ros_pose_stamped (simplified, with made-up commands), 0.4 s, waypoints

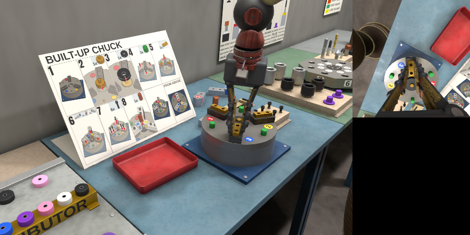R 404 283 126, 6 -3 -100, 73 68 2, 16. Camera -93 780 507, 75 -47 -47, -53 -85 1
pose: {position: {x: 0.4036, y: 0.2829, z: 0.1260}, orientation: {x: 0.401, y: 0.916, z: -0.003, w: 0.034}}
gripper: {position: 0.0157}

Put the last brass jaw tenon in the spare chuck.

pose: {position: {x: 0.4045, y: 0.2824, z: 0.1252}, orientation: {x: 0.401, y: 0.916, z: -0.002, w: 0.035}}
gripper: {position: 0.0308}
